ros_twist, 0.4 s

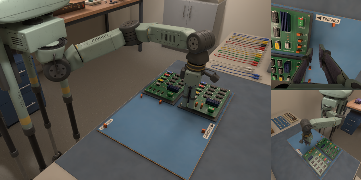R 789 101 84, -1 0 -100, 0 -100 0, 18. Base. Camera 877 -584 585, -35 75 -56, 90 43 1

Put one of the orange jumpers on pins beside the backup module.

twist: {linear: {x: 0.159, y: -0.128, z: -0.040}, angular: {x: 0.01, y: 0.00, z: 0.29}}
gripper: {position: 0.018}
cmd_vel: {linear: {x: 0.000, y: 0.000}, angular: {z: 0.000}}
